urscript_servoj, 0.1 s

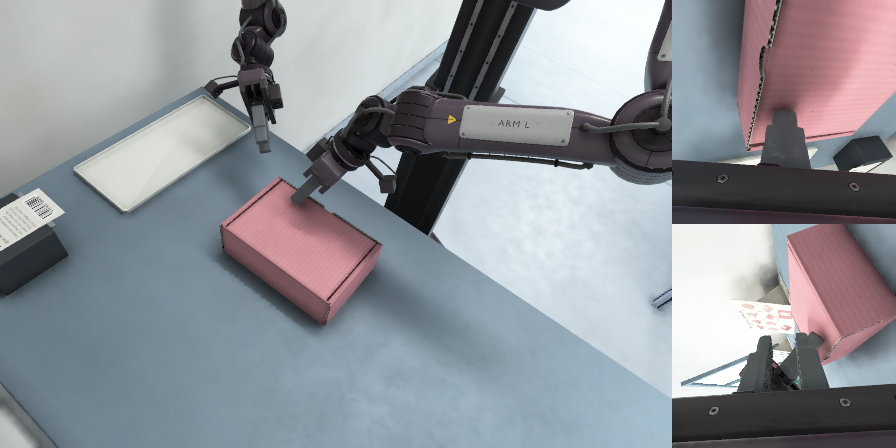R joints 2 69 -79 96 43 28 -27, 356 -232 144, 71 67 -22, -31 2 -95, 21. L joints 51 15 -103 91 -23 -42 45, 385 -128 95, 35 -42 -84, 94 10 34, 0. Torso joints 908. Base. Camera 852 140 732, -57 -23 -79, -52 84 13
servoj([0.0330, 1.2074, -1.3701, 1.6757, 0.7442, 0.4918, -0.4684]) # right
rq_move(207) # right
servoj([0.8927, 0.2616, -1.7977, 1.5801, -0.3958, -0.7339, 0.7855]) # left
rq_move(255) # left
set_torso([0.908])
set_base([0.000, 0.000, 0.0000])

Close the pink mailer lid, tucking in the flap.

servoj([0.0337, 1.2068, -1.3702, 1.6757, 0.7434, 0.4912, -0.4690]) # right
servoj([0.9299, 0.2854, -1.7786, 1.6298, -0.4633, -0.7318, 0.7702]) # left
set_base([0.000, 0.000, 0.0002])
